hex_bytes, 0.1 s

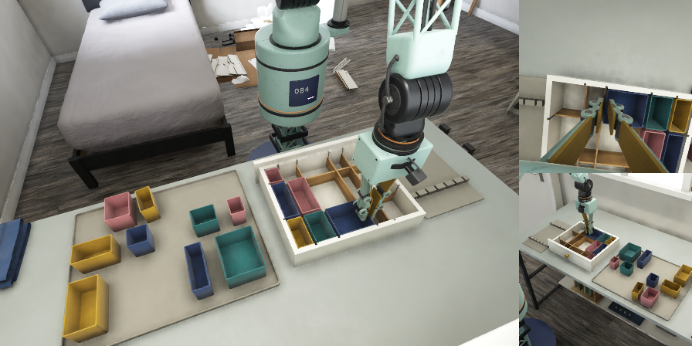R 241 638 429, -2 100 -1, -96 -2 -29, 13. Camera 713, -4 75 66, 100 5 0

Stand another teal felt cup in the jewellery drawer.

8008017CD800800800ED1
